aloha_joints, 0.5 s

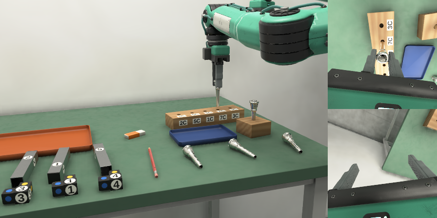R joints 99 16 -84 74 -84 98 -116, 667 -28 267, 2 3 -100, 8 100 4, 110. L joints 78 41 -72 84 80 -99 86, 675 271 128, 0 0 -100, -71 71 0, 26. Torso joints 586. Camera 140 1192 319, 62 -75 -25, -78 -63 -3
[1.363, 0.708, -1.262, 1.461, 1.391, -1.721, 1.497, 0.24, 1.732, 0.274, -1.473, 1.295, -1.460, 1.707, -2.021, 1.00, 0.586]

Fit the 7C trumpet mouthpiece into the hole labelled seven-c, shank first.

[1.340, 0.706, -1.266, 1.458, 1.376, -1.700, 1.495, 0.00, 1.732, 0.274, -1.473, 1.295, -1.460, 1.707, -2.021, 1.00, 0.586]
